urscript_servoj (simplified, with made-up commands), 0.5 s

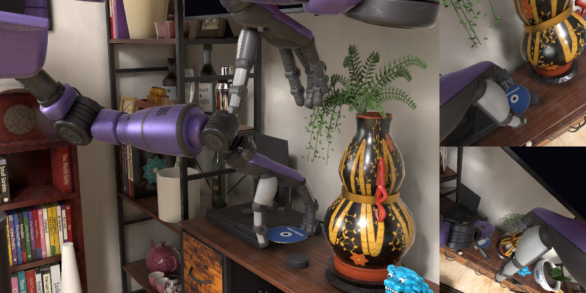R joints 82 36 -77 127 51 -98 84, 649 -137 447, 0 0 -100, 100 0 0, 168, tips 26 -18 216, 37 182 218, 7 183 219, -22 184 213, -49 181 180. L joints 42 12 -67 86 11 -67 64, 772 -53 70, 2 -14 -99, -99 10 -4, 115, tips 26 -9 218, 42 -150 219, 11 -150 219, -17 -71 109, -37 -70 99. Torso joints 679. Camera -89 -1060 594, 53 82 -21, 84 -54 -1
right: servoj([1.4345, 0.6265, -1.3476, 2.2175, 0.8987, -1.7158, 1.4663])
right: rq_move(0)
right: set_thumb([0.026, -0.018, 0.216])
right: set_index([0.037, 0.182, 0.218])
right: set_middle([0.007, 0.183, 0.219])
right: set_ring([-0.022, 0.184, 0.213])
right: set_little([-0.049, 0.181, 0.180])
left: servoj([0.7303, 0.2100, -1.1613, 1.4957, 0.1981, -1.1607, 1.1223])
left: rq_move(80)
left: set_thumb([0.026, -0.009, 0.218])
left: set_index([0.042, -0.150, 0.219])
left: set_middle([0.011, -0.150, 0.219])
left: set_ring([-0.017, -0.071, 0.109])
left: set_little([-0.037, -0.070, 0.099])
set_torso([0.679])

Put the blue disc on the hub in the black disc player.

right: servoj([1.4351, 0.6263, -1.3481, 2.2183, 0.8974, -1.7171, 1.4673])
left: servoj([0.7100, 0.2794, -1.0712, 1.5560, 0.1329, -1.3683, 1.2874])
left: rq_move(84)
left: set_thumb([0.026, -0.011, 0.218])
left: set_index([0.041, -0.149, 0.219])
left: set_ring([-0.017, -0.072, 0.109])
